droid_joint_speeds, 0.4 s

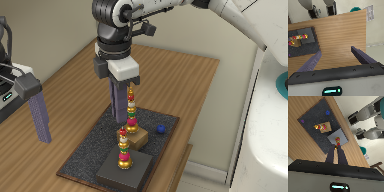R joints 107 29 -90 101 -75 95 -157, 425 -95 211, 1 0 -100, -77 64 -1, 13. L joints 117 29 -100 82 -67 97 -127, 497 148 267, 0 0 -100, 0 100 0, 128. Torso joints 334. Base. Camera 147 403 692, 32 -73 -60, -92 -39 -1

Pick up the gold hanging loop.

[-0.04, -0.01, 0.03, 0.08, -0.02, -0.02, -0.19, 1.00, 0.00, 0.00, 0.00, 0.00, 0.00, 0.00, 0.00, 0.00, 0.000, 0.000, 0.000, 0.000]
